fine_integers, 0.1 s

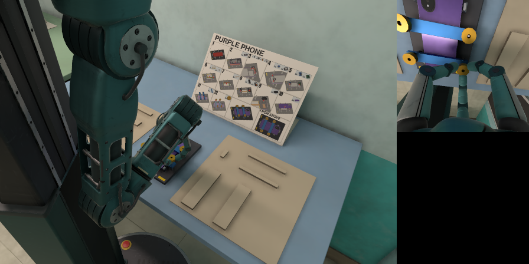R 137 193 68, 0 0 -100, 62 -78 0, 20, tips 0 -19 152, 16 9 152, -15 9 151. Base. Camera 212 -382 719, 0 73 -68, 100 5 6
13713,19293,6820,-29653,-10292,16,1998,0,-1870,15156,1644,950,15167,-1488,859,15149,0,0,0

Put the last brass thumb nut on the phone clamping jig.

13597,19254,6425,-29643,-10296,23,497,0,-1194,14881,658,457,14685,-660,422,14710,-10,-1,3
